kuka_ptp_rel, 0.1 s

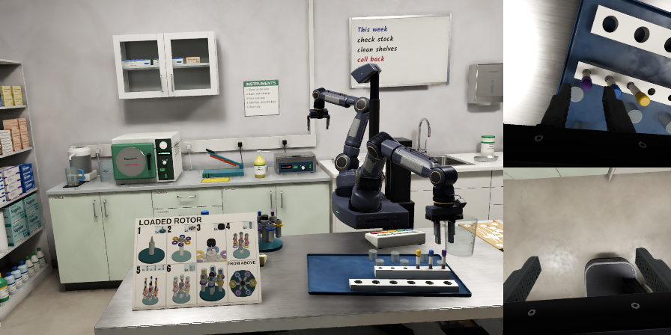R joints 43 -25 3 87 -25 92 41, 169 -493 423, 1 -28 -96, -100 -4 0, 110. L joints 79 34 -41 57 32 71 -20, -27 777 143, -1 10 -99, 100 6 0, 36. Torso joints 589. Base. Camera 662 2105 690, -2 -98 -19, -100 3 -4

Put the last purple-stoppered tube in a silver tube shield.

L: PTP_REL {A1 0.05, A2 0.21, A3 0.11, A4 0.19, A5 0.09, A6 -0.38, A7 -0.10}
